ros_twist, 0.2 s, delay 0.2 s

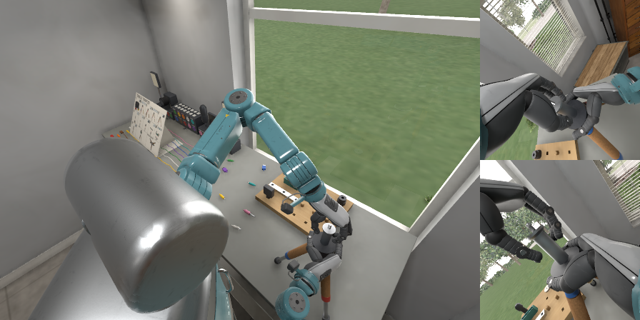R 421 228 233, 8 99 -9, 100 -9 -3, 35, tips 16 21 123, 23 74 124, 6 68 124. L 418 198 292, -1 1 -100, -91 41 1, 34, tips 15 -23 124, 24 -71 126, 7 -71 125. Base. Camera 215 -142 863, -4 76 -65, 100 0 -6

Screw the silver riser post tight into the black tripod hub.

right_twist: {linear: {x: 0.000, y: 0.000, z: 0.000}, angular: {x: 0.00, y: 0.00, z: 0.00}}
right_gripper: {position: 0.020}
right_thumb: {thumb_x: 0.000, thumb_y: 0.000, thumb_z: 0.000}
right_index: {index_x: 0.000, index_y: 0.000, index_z: 0.000}
right_middle: {middle_x: 0.000, middle_y: 0.000, middle_z: 0.000}
left_twist: {linear: {x: 0.001, y: -0.002, z: 0.001}, angular: {x: 0.00, y: 0.01, z: 1.84}}
left_gripper: {position: 0.024}
left_thumb: {thumb_x: 0.000, thumb_y: -0.010, thumb_z: 0.002}
left_index: {index_x: 0.000, index_y: 0.016, index_z: 0.000}
left_middle: {middle_x: 0.000, middle_y: 0.010, middle_z: 0.003}
cmd_vel: {linear: {x: 0.000, y: 0.000}, angular: {z: 0.00}}
